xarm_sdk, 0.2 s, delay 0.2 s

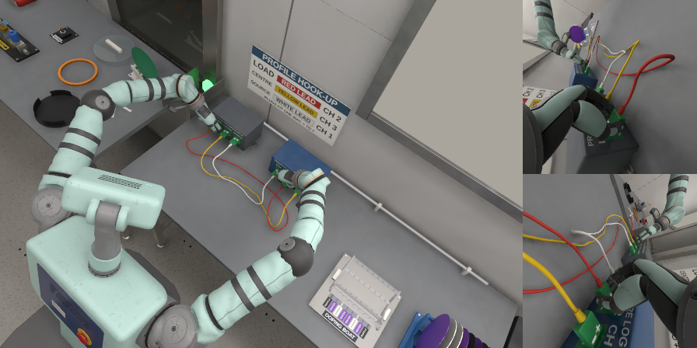R 712 -137 836, 33 2 -94, -7 100 -1, 18, tips 15 25 104, 16 57 105, 6 56 105. L 714 214 837, 33 -3 -94, 6 100 -1, 18, tips 15 -24 104, 18 -55 105, 4 -55 105. Base. Camera 93 -355 1900, 47 24 -85, 62 -77 12
right.set_servo_cartesian([711.8, -136.9, 836.4, -179.5, 19.2, -175.6])
right.set_gripper_position(190)
right.move_thumb(14.7, 25.5, 103.8)
right.move_index(16.0, 56.6, 105.1)
right.move_middle(5.6, 55.6, 104.9)
left.set_servo_cartesian([714.5, 213.6, 836.6, -179.5, 19.6, 176.9])
left.set_gripper_position(193)
left.move_thumb(14.7, -24.0, 103.9)
left.move_index(17.8, -54.8, 104.8)
left.move_middle(4.2, -54.9, 104.9)
base.move(0.0, 0.0, 0.0)

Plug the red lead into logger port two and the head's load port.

right.set_servo_cartesian([717.5, -138.5, 836.3, -179.6, 20.7, -173.2])
right.set_gripper_position(32)
right.move_thumb(17.4, 64.8, 79.8)
right.move_index(16.8, 30.8, 93.3)
right.move_middle(4.5, 36.7, 96.0)
left.set_servo_cartesian([719.9, 214.1, 836.3, -179.8, 20.5, 175.2])
left.set_gripper_position(34)
left.move_thumb(17.9, -63.4, 81.0)
left.move_index(16.5, -26.0, 89.9)
left.move_middle(4.0, -38.9, 97.9)
base.move(-0.2, 0.0, 0.0)
